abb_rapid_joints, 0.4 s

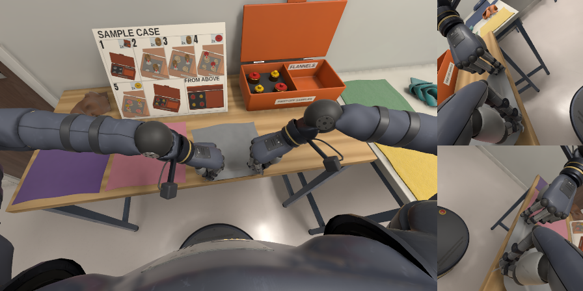R joints 64 72 -80 135 95 -54 -38, 314 -163 899, 0 0 -100, -5 100 0, 0, tips 14 40 125, 24 48 125, 8 51 126, -10 43 56, -22 42 51. L joints 83 35 -102 132 66 -46 16, 314 -14 898, 0 0 -100, -5 100 0, 0, tips 13 -37 125, 25 -45 124, 6 -49 126, -10 -43 56, -22 -41 51. Torso joints 678. Base. Head -8 58. Camera 118 -10 1375, 52 -7 -85, -14 -99 0
T_ROB_R: MoveAbsJ [63.7,72.2,-80.5,135.3,95.3,-53.5,-38.1], vmax, fine, tool0;
T_ROB_R: g_MoveTo 0.0;
T_ROB_R: Set_thumb [14.1,39.6,125.3];
T_ROB_R: Set_index [24.0,47.9,125.0];
T_ROB_R: Set_middle [8.4,51.5,125.8];
T_ROB_R: Set_ring [-10.0,43.1,55.8];
T_ROB_R: Set_little [-21.8,41.7,50.7];
T_ROB_L: MoveAbsJ [83.4,34.7,-101.9,131.6,66.1,-46.1,15.7], vmax, fine, tool0;
T_ROB_L: g_MoveTo 0.0;
T_ROB_L: Set_thumb [13.2,-37.1,124.8];
T_ROB_L: Set_index [25.0,-44.9,123.9];
T_ROB_L: Set_middle [6.5,-49.1,126.2];
T_ROB_L: Set_ring [-10.1,-43.2,55.8];
T_ROB_L: Set_little [-21.8,-41.4,50.9];
Set_torso [678.0];
Set_base [0.0,0.0,0.0];
Set_head [-7.9,58.1];

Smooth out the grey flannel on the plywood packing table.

T_ROB_R: MoveAbsJ [67.1,70.4,-77.8,132.5,100.0,-57.4,-38.4], vmax, fine, tool0;
T_ROB_R: Set_thumb [19.0,72.1,110.0];
T_ROB_R: Set_index [19.2,33.5,118.5];
T_ROB_R: Set_middle [4.5,37.1,117.6];
T_ROB_R: Set_ring [-10.1,43.3,55.7];
T_ROB_R: Set_little [-21.4,41.7,50.7];
T_ROB_L: MoveAbsJ [87.9,35.3,-100.6,129.6,74.5,-45.6,11.1], vmax, fine, tool0;
T_ROB_L: Set_thumb [18.1,-68.2,110.5];
T_ROB_L: Set_index [19.0,-34.9,118.9];
T_ROB_L: Set_middle [3.8,-33.6,116.3];
T_ROB_L: Set_ring [-10.2,-43.5,55.6];
T_ROB_L: Set_little [-21.3,-41.4,50.9];
Set_torso [679.4];
